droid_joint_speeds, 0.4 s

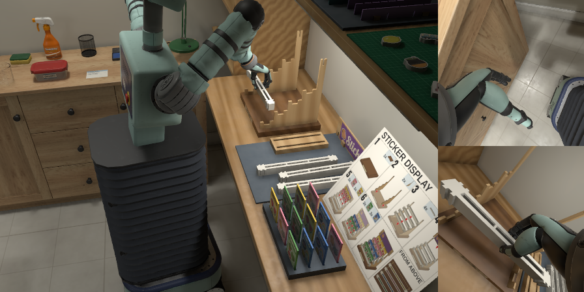R joints 137 21 -119 108 97 -62 139, 442 47 998, 0 0 -100, 100 -8 0, 18, tips 13 24 105, 17 55 106, 3 55 106. L joints 28 107 -111 129 6 -28 165, 68 431 751, -24 -52 -82, -34 -74 57, 81, tips 13 10 103, 18 -89 104, 3 -90 105. Torso joints 252. Base. Camera -162 -1284 1844, 24 75 -62, 95 -32 -1

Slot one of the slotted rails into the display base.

[-0.19, -0.24, -0.10, -0.11, -0.19, 0.00, 0.31, 0.96, 0.000, 0.000, 0.000, 0.000, 0.000, 0.000, 0.000, 0.000, 0.000, 0.00, 0.00, 0.00, 0.00, -0.01, 0.00, 0.01, 0.00, 0.000, 0.000, 0.000, 0.000, 0.000, 0.000, 0.000, 0.000, 0.000, 0.000, 0.000, 0.000, 0.000]
